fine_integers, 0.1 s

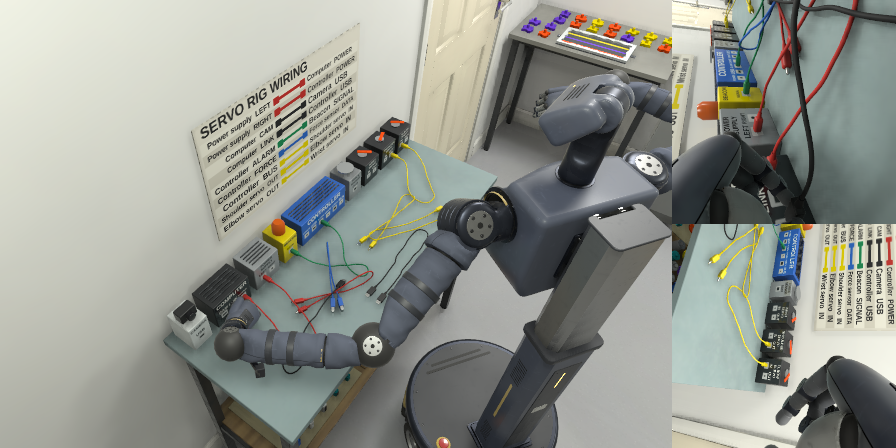R 498 -299 272, 66 -3 -75, 2 100 -2, 9, tips 15 30 124, 15 64 126, 6 43 74, -10 40 66, -21 38 59. L 221 754 44, 56 38 -73, -56 83 0, 5, tips 16 -32 124, 16 -59 125, 7 -45 62, -10 -43 56, -22 -42 51. Base. Camera -537 738 1172, 65 -22 -73, -33 -95 0
49838,-29949,27199,223,24184,-305,923,1509,2969,12421,1509,6445,12579,634,4338,7397,-1010,3999,6601,-2135,3846,5922,22068,75353,4380,-7032,23073,2757,477,1564,-3232,12369,1571,-5915,12503,691,-4503,6204,-999,-4326,5582,-2176,-4168,5093,0,0,0

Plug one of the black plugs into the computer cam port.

49839,-29956,27198,224,24184,-304,929,1521,2947,12425,1492,6421,12575,626,4362,7393,-1015,3990,6605,-2105,3850,5923,22345,75404,4484,-7556,23206,2145,0,1665,-4513,11978,1761,-4633,12025,687,-4504,6194,-1009,-4336,5560,-2147,-4163,5066,0,-1,1
